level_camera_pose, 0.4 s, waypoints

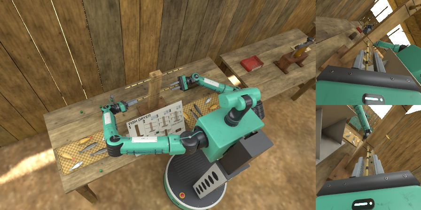R 207 1279 1004, -88 1 -47, -30 -77 57, 26. L -70 1280 857, 88 0 47, 36 -65 -67, 26. Base. Camera 1481, 6 84 54, 100 -8 0
R552820501412501453470423557026 L483820464588500547536435433026 B500500500

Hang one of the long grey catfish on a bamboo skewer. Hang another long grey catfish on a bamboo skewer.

R575822512413517454457431558026 L462822452587516547547443432026
